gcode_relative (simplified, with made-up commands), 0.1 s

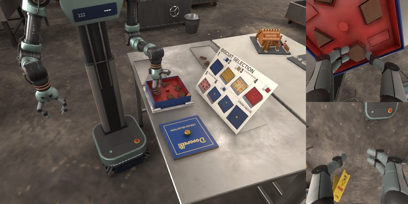R 401 -341 153, 0 0 -100, 0 100 0, 50, tips 0 -34 145, 12 33 146, -12 33 146. L 370 216 72, 0 0 -100, 75 -66 0, 37, tips 0 28 145, 12 -26 147, -12 -26 147. Base. Camera 1267 -222 822, -69 32 -65, 44 90 -4

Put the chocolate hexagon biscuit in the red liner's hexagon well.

T1 G91 G1 X0.0 Y0.0 Z0.0 A0.0 B0.0 C0.0 S49.4
T2 G91 G1 X-0.2 Y0.5 Z-5.9 A0.0 B0.0 C0.5 S21.9
